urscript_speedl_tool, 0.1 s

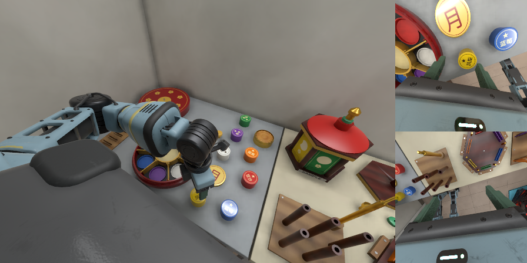R 401 258 -6, 0 100 1, 83 1 -56, 110. L 0 462 222, 0 100 1, 36 1 -93, 72. Base. Head 34 46. Camera 539, 0 72 69, 100 0 0

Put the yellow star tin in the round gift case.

speedl(in_tool([0.000, 0.000, 0.000, 0.00, 0.00, 0.00]), a=5) # right
rq_move(0) # right
speedl(in_tool([-0.003, 0.039, 0.020, 0.00, 0.00, 0.00]), a=5) # left
rq_move(89) # left
set_base([0.000, 0.000, 0.00])
set_head([0.00, 0.00])
